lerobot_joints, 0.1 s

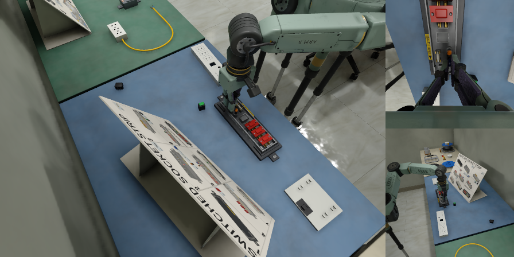R joints -85 107 82 117 72 90 -121, 610 174 53, 0 0 -100, 100 -2 0, 4. Torso joints 584. Base. Camera 936 479 632, -26 -44 -86, -84 54 -2
{"j1.pos": -85.4, "j2.pos": 106.8, "j3.pos": 81.7, "j4.pos": 117.0, "j5.pos": 71.6, "j6.pos": 89.6, "j7.pos": -121.3, "grip.pos": 3, "t1.pos": 583.7, "forward.pos": 0.0, "left.pos": 0.0, "turn_left.pos": 0.0}

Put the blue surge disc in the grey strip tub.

{"j1.pos": -85.4, "j2.pos": 106.6, "j3.pos": 82.0, "j4.pos": 117.1, "j5.pos": 71.8, "j6.pos": 89.4, "j7.pos": -121.4, "grip.pos": 0, "t1.pos": 583.7, "forward.pos": 0.2, "left.pos": 0.0, "turn_left.pos": 0.0}
